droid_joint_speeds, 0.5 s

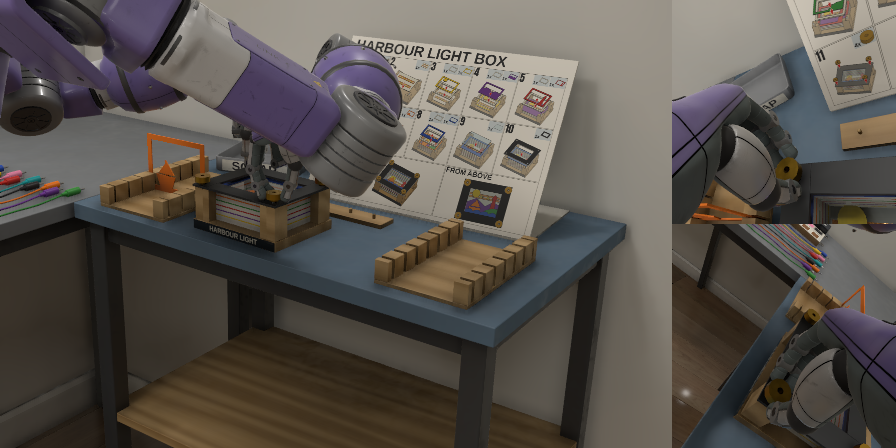R joints 71 34 -52 90 86 -77 -54, 479 -74 91, 0 0 -100, -8 100 0, 18, tips 14 30 124, 24 65 125, 6 62 125, -10 43 56. L joints 68 13 -48 86 6 -94 67, 596 72 93, 1 -1 -100, -90 -43 -1, 19, tips 13 -29 124, 24 -63 125, 7 -63 125, -10 -43 56. Torso joints 456. Base. Camera -519 -898 503, 77 55 -34, 59 -81 2

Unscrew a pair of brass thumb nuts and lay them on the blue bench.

[-0.43, 0.10, 0.14, 0.80, -1.51, 0.17, 2.44, 0.75, 0.000, -0.007, 0.001, 0.001, 0.007, 0.000, 0.000, 0.006, 0.001, 0.000, 0.000, 0.000, 0.08, 0.46, -0.02, 0.00, 1.30, 0.97, -1.92, 0.74, 0.000, 0.008, -0.001, 0.000, -0.006, 0.000, 0.000, -0.007, 0.000, 0.000, 0.000, 0.000, 0.000, 0.000, 0.000, 0.000]
